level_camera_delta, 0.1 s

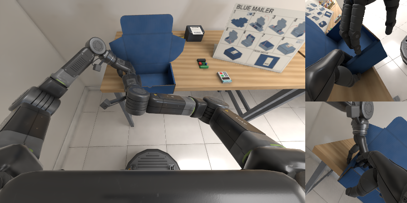R -113 425 346, -12 91 39, -26 -41 88, 79, tips 14 1 124, 20 98 124, 4 93 125, -13 93 122, -27 93 108. L -142 472 441, 0 100 0, -100 0 -3, 5, tips 15 -40 123, 21 -60 125, 5 -60 125, -12 -62 121, -28 -59 109. Base. Head 0 55. Camera 1355, 0 85 53, 100 0 0

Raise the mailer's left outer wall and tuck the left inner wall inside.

R501505500497500498495t500500500i501490502m500500500r500500500l500502499 L500498500500500500495t501490496i500507498m500504498r500500499l500500500 B500500500
